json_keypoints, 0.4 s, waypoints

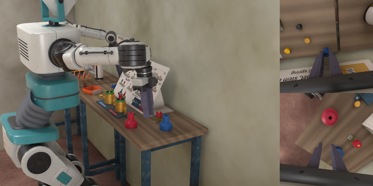R 354 -315 78, 6 -10 -99, 87 48 0, 27. L 575 369 42, 25 -1 -97, 2 100 -1, 16. Base. Camera -354 -1477 629, 47 82 -32, 87 -50 0
{"right": {"points": [346.6, -302.3, 197.0, 333.2, -326.1, 77.9, 373.9, -303.6, 77.9]}, "left": {"points": [545.8, 370.3, 158.5, 575.5, 387.3, 42.1, 574.8, 351.0, 42.3]}, "base": [0.0, 0.0, 0.000]}

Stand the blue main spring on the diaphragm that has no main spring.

{"right": {"points": [346.3, -302.5, 197.1, 333.0, -326.3, 78.0, 373.7, -303.7, 78.0]}, "left": {"points": [444.7, 266.2, 209.4, 474.4, 282.0, 92.9, 473.7, 248.1, 93.1]}}
